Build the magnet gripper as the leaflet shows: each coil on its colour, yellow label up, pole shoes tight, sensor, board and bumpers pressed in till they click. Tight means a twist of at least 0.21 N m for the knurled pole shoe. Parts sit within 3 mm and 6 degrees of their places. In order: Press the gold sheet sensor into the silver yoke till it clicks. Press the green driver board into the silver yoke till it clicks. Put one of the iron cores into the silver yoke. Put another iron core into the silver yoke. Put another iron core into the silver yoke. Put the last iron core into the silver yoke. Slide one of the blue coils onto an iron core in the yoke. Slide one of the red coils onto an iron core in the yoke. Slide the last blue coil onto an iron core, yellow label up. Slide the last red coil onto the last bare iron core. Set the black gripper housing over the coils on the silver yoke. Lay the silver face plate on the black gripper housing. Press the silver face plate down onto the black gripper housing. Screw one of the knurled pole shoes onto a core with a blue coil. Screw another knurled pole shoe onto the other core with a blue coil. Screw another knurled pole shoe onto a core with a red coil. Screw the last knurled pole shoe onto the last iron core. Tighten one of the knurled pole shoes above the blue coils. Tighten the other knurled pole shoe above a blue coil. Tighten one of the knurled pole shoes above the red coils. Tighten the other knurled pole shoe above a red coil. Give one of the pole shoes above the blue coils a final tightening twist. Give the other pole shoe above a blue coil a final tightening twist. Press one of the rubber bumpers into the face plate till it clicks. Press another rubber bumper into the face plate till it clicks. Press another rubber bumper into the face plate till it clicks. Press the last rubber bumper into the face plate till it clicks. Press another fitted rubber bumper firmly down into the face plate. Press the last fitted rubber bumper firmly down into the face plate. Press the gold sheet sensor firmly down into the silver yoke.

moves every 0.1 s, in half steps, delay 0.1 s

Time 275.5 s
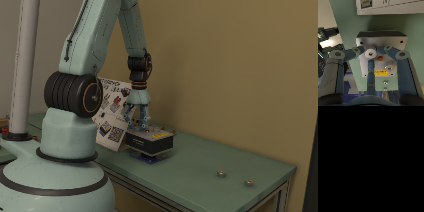C512 R487585545500600500593500537034t500475646i522513647m478513647e469454494

R502500501500390500500
R500500500498390499500
R500500500498390499500
R500500500500390500500
R500500500501390498500
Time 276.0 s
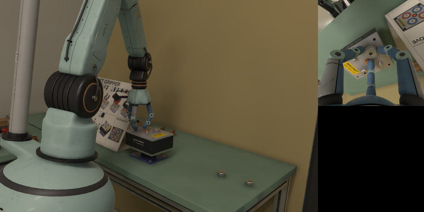C512 R487584545500600500504500600034t500475646i522513647m478513647e469454494

R500500500501388498500
R500500500498390499500
R500500500498392499500
R500500500501390498500
R500500500501390498500
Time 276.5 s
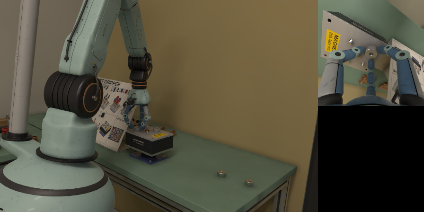C512 R487584545500600500422500562034t500475646i522513647m478513647e469454494

R500500500498390499500
R500502500498390499500
R500504500501390498500
R500504500501390498500
R500502500498392499500
